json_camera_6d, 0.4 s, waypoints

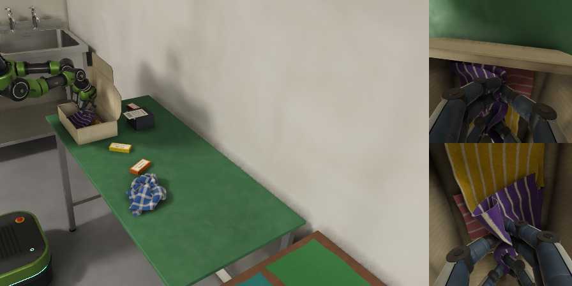R -679 -163 2071, -23 81 55, -79 17 -59, 0, tips 0 -2 144, 12 8 145, -12 9 147. L -718 -194 2115, -8 92 38, 79 -17 58, 0, tips 0 4 144, 12 -8 145, -12 -7 147. Base. Camera 1071, 9 -85 -52
{"right": {"position": [-0.679, -0.163, 2.071], "rotation": [0.567, 0.567, -0.598, -0.791, 0.172, -0.587], "gripper": 0.000, "thumb": [0.000, -0.002, 0.144], "index": [0.012, 0.008, 0.145], "middle": [-0.012, 0.009, 0.147]}, "left": {"position": [-0.718, -0.194, 2.115], "rotation": [-0.604, -0.353, 0.715, 0.793, -0.171, 0.585], "gripper": 0.000, "thumb": [0.000, 0.004, 0.144], "index": [0.012, -0.008, 0.145], "middle": [-0.012, -0.007, 0.147]}, "base": [0.000, 0.000, 0.000]}

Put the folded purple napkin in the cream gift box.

{"right": {"position": [-0.661, -0.152, 2.095], "rotation": [0.582, 0.564, -0.586, -0.806, 0.305, -0.507], "gripper": 0.000, "thumb": [0.000, 0.024, 0.126], "index": [0.012, -0.008, 0.137], "middle": [-0.012, -0.016, 0.134]}, "left": {"position": [-0.699, -0.184, 2.138], "rotation": [-0.588, -0.359, 0.725, 0.808, -0.305, 0.504], "gripper": 0.000, "thumb": [0.000, -0.022, 0.128], "index": [0.012, 0.009, 0.136], "middle": [-0.012, 0.017, 0.134]}, "base": [0.000, 0.000, 0.000]}
